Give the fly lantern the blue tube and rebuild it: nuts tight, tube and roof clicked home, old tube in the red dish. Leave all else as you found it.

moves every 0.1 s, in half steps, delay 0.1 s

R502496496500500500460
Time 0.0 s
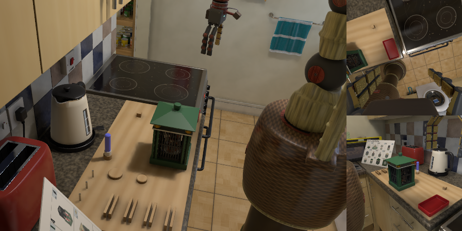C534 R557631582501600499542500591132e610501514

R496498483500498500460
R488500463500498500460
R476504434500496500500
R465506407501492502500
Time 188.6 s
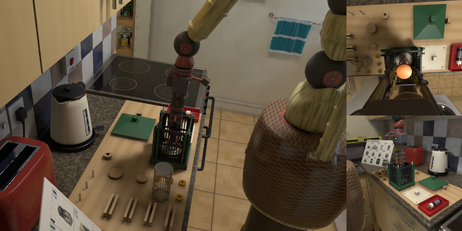C534 R522664493500600500516500599043e585510486

hold
hold
R503498500
hold
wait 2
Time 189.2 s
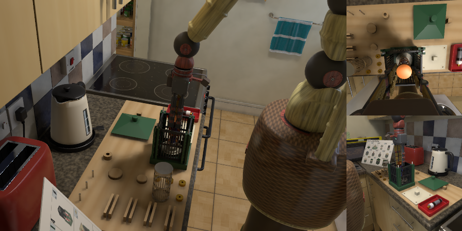C534 R522664492500600500516500599043e584510486

hold
hold
hold
hold
hold
R504496502
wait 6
R501502502
R501510502
R501514502
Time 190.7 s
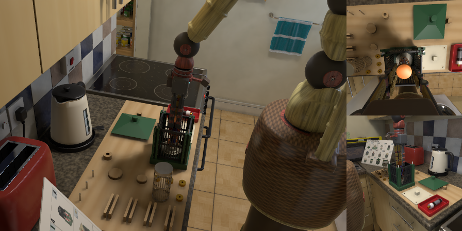C534 R522665493500600500516500599043e584510486

R503512500
hold
hold
hold
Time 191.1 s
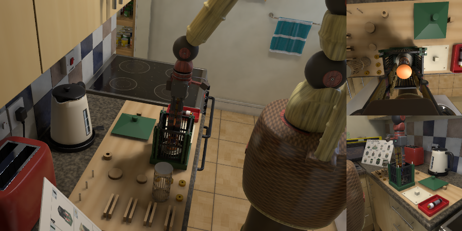C534 R522668493500600500516500599043e582512487

hold
R501498502
hold
hold
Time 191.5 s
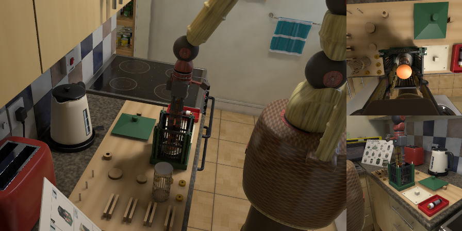C534 R522668493500600500516500599043e582512487

hold
R504506502
R504516502
R504514502
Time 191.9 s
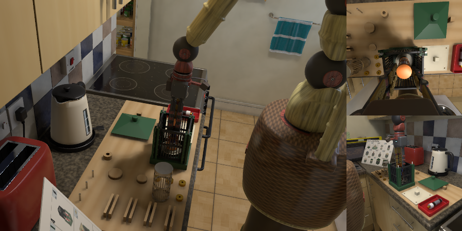C534 R522669493500600500516500599043e582512487

hold
R503500500
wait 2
R503500500500498500515
hold
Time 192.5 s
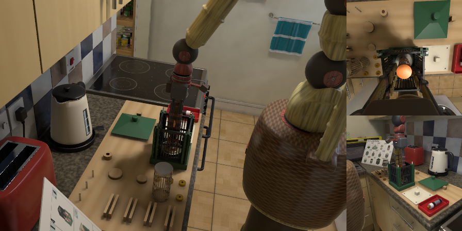C534 R522670493500600500516500599043e580513487

hold
hold
hold
hold
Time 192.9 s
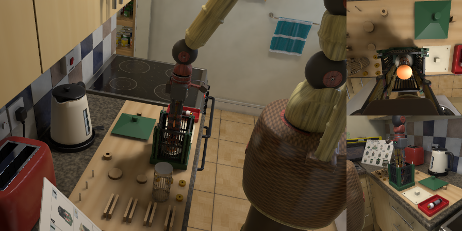C534 R522671493500600500515500599056e580514487

hold
hold
hold
hold
R503476500
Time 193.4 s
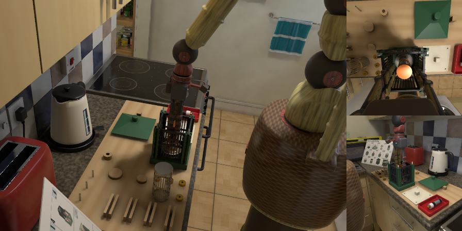C534 R522670493500600500515500599058e580513487

R503452497500502500500
R500432484
R498430463500500500510
R492452431
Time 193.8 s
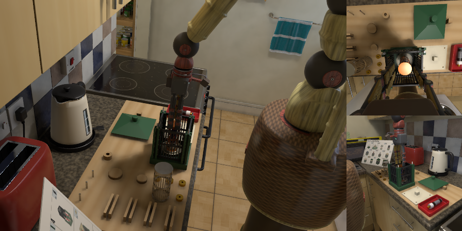C534 R522663491500600500516500599058e586509486

R488482406
R485504393
R483508392497500500500
R486516395
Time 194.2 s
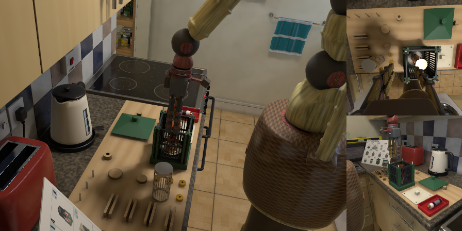C534 R519657474500600501516499599066e587508478

R488522398
R490532400
R489538405
R492536424
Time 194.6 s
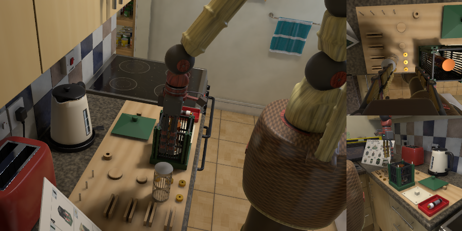C534 R516662452500600501516499599068e581512468

R494526445
R498512473
hold
R504498502
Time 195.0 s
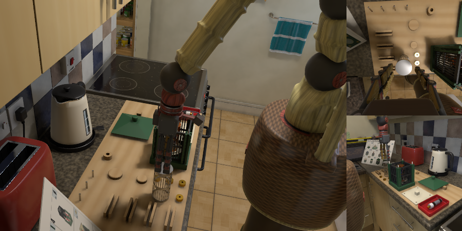C534 R514668440500600501516499599068e577516461

hold
hold
hold
hold
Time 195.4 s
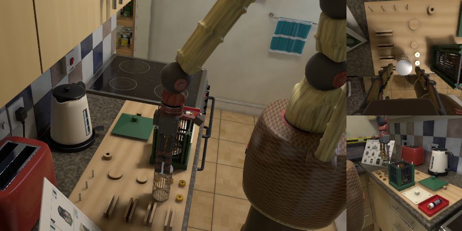C534 R514668440500600500516500599068e576516461

R503512500
R504528502
R504536502
R500532500
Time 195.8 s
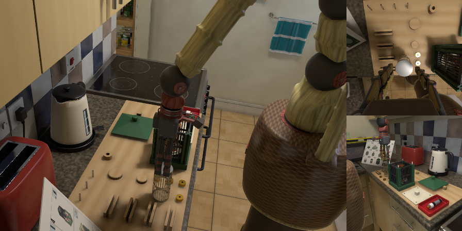C534 R514671440500600500516500599068e575518461

R501518502
hold
hold
R504496502500500500483
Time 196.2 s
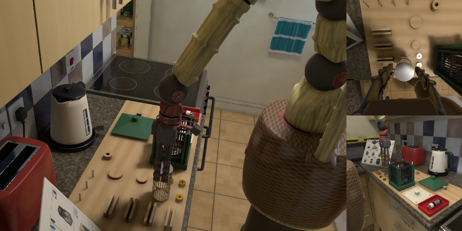C534 R514676440500600500516500599068e572521460

hold
hold
hold
hold
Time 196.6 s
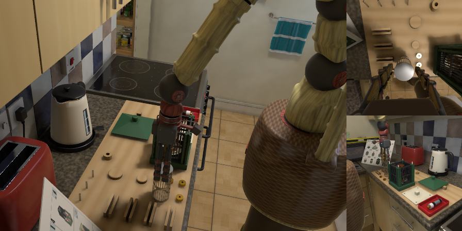C534 R514676440500600500516500599068e572521460

hold
hold
hold
hold
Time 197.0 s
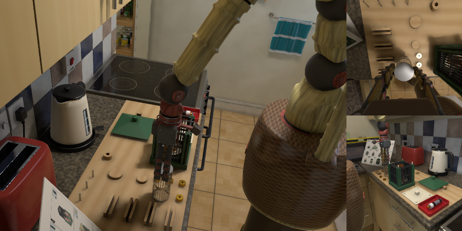C534 R514676440500600500516500599056e572521460

R503496500501500502492
hold
hold
hold
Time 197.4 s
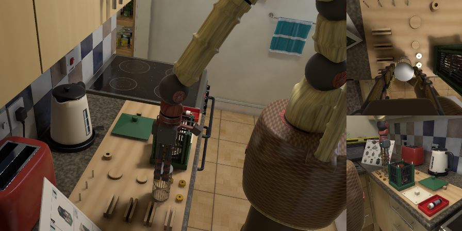C534 R514676440500600500516500599056e572521460

hold
hold
R504474502
R504448502
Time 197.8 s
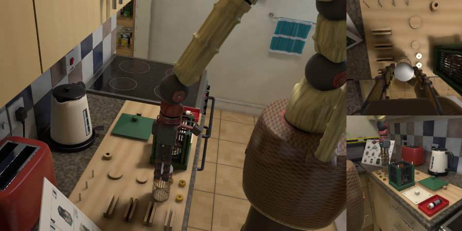C534 R514676440500600500516500599056e572521460

R505416509
R508400519
R508394538499500498500
R511398554
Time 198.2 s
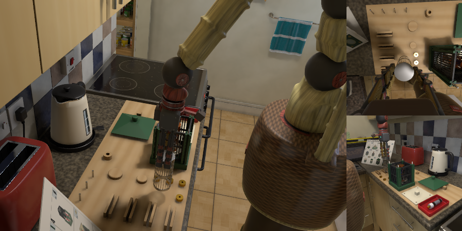C534 R514662441499600500516500599056e581513463

R512406565
R513408569
R514418577
R515428587
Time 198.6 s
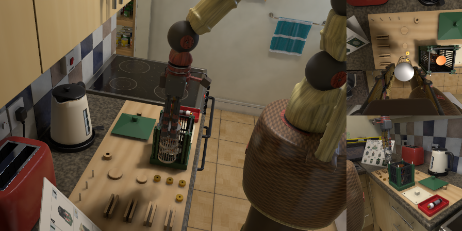C534 R516642454500600499516501599056e594503472

R519454598
R520476608
R521496613
R518504610503500500500
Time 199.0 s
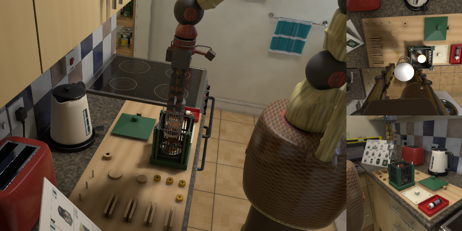C534 R519632473500600499516501599056e603499479

R517512590
R513514562
R508510532
hold
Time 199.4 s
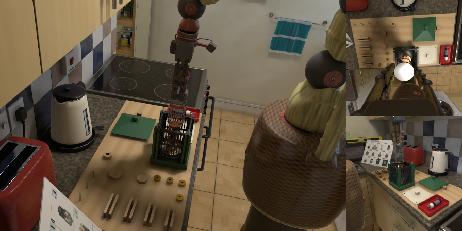C534 R522634491500600499516501599056e604499484

R504498502
hold
hold
hold
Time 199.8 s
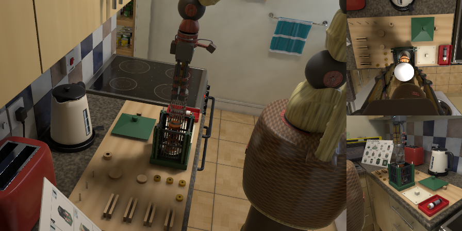C534 R522635492500600500516500599056e604499484

hold
R504516502
R504536502
R503562503
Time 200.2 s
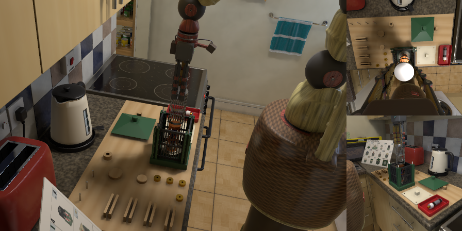C534 R522636492500600500516500599056e603499484

R501578502
R503590500
R503588500
R504570502
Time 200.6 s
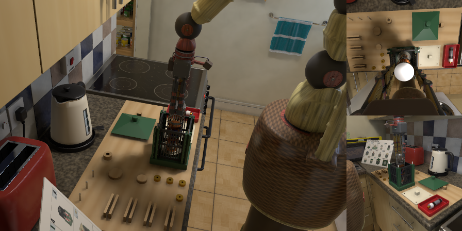C534 R522652493501600500516500599056e592505486

R506548501
R506522501
hold
hold
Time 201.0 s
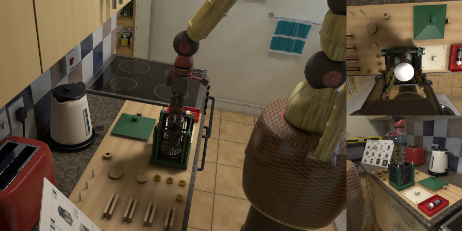C534 R522664492500600500516500599056e585510486

hold
hold
hold
hold
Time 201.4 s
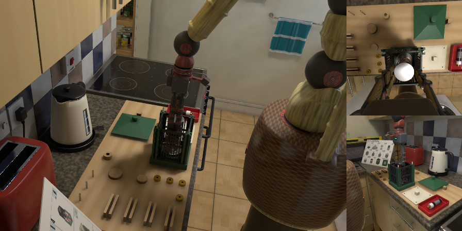C534 R522664492500600500516500599056e585510486

hold
R501508502
R500518500
R500522500
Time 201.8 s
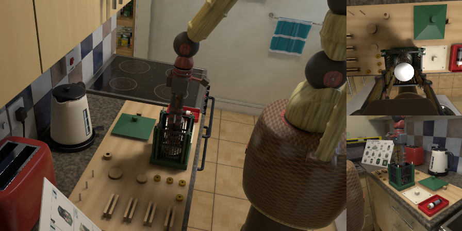C534 R522665493500600500516500599056e584510486

R501518502
R504510502
hold
hold
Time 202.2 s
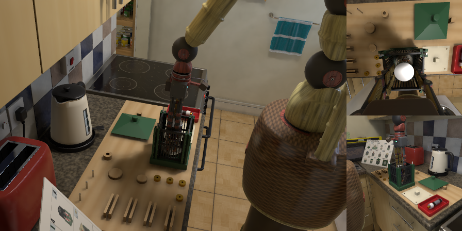C534 R521669493500600500516500599056e581513487

R506500501500500500512
hold
hold
hold
hold
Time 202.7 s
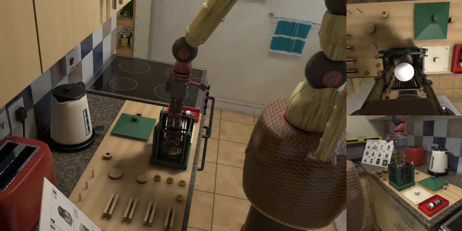C534 R522669492500600500516500599058e581513487

hold
hold
hold
R501496502
hold
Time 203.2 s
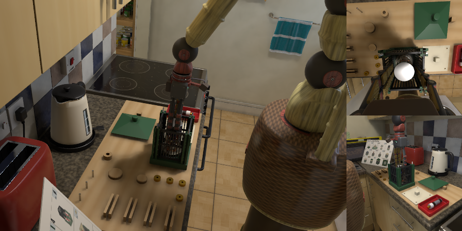C534 R522669492500600500516500599068e581513487

hold
hold
R503474500
R505450503500500500472
R508434525
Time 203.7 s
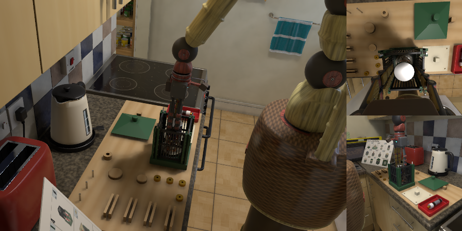C534 R522668492500600500516500599068e582512487

R514440551
R515460581
R520484603
R522500611
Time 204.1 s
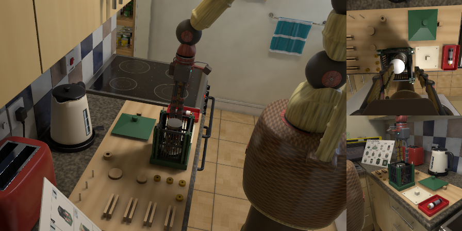C534 R523656502499600499516501599060e590506490

R521506610
R521528597
R518554581
R515586555
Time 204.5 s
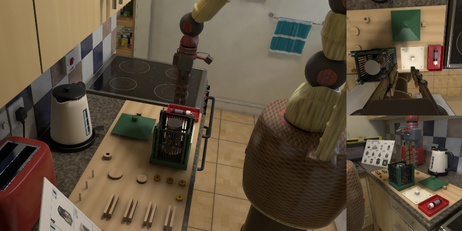C534 R527658524500600498516502599040e590508499

R508602532
R507610515
R505606509504500502500
R505586506
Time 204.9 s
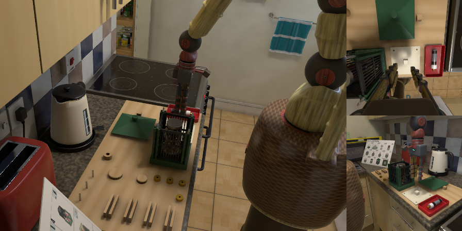C534 R529678532501600499516501599040e578520509

R504562505
R504532502
hold
hold
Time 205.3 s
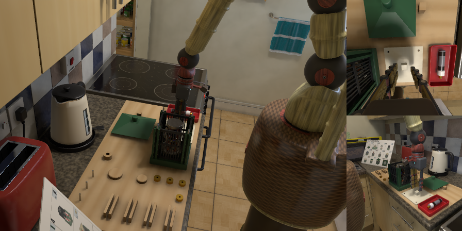C534 R529693533500600500516500599040e571529513

R504498499
hold
hold
hold
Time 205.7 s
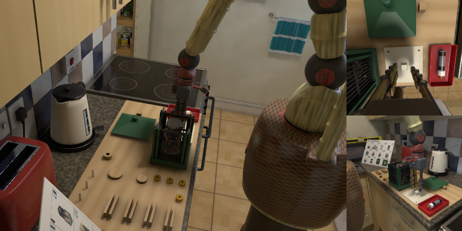C534 R529693533500600500516500599040e571529513

hold
R503512500
R503526503
R504534502
R501530502500502500500
